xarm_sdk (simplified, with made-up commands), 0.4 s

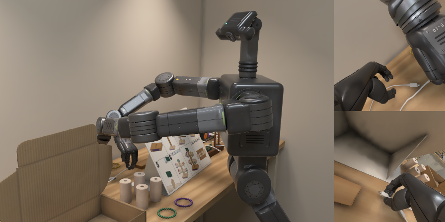R 445 -208 43, 4 -2 -100, -72 69 -4, 6, tips 15 35 125, 24 56 126, 6 54 126, -10 42 56, -22 42 51. L 566 -119 72, -5 0 -100, -75 66 3, 27, tips 15 -27 124, 23 -68 125, 6 -70 125, -10 -40 65, -21 -39 59. Base. Camera 247 1185 604, 3 -98 -22, -100 -3 1
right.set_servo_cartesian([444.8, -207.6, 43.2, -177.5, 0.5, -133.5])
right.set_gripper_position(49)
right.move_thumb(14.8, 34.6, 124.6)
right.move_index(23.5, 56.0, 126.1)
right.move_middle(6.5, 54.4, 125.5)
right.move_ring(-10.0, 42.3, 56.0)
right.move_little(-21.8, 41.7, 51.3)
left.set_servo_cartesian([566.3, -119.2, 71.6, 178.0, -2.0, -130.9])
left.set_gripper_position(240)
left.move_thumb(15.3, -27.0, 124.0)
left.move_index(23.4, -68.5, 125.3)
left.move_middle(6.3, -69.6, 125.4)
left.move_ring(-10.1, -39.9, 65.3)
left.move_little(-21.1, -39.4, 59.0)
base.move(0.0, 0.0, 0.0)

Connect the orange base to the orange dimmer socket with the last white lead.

right.set_servo_cartesian([444.6, -207.4, 43.4, -177.5, 0.5, -133.5])
right.set_gripper_position(0)
right.move_thumb(16.5, 50.2, 119.5)
right.move_index(21.9, 47.5, 123.0)
right.move_middle(5.8, 46.6, 121.7)
right.move_ring(-10.5, 41.9, 56.4)
right.move_little(-21.3, 41.3, 51.6)
left.set_servo_cartesian([526.6, -146.4, 19.1, 180.1, -0.5, -141.8])
left.set_gripper_position(245)
left.move_thumb(15.4, -25.2, 123.9)
left.move_index(23.4, -67.9, 125.3)
left.move_middle(6.3, -67.6, 125.0)
left.move_ring(-9.6, -39.9, 65.7)
left.move_little(-21.1, -39.4, 59.9)
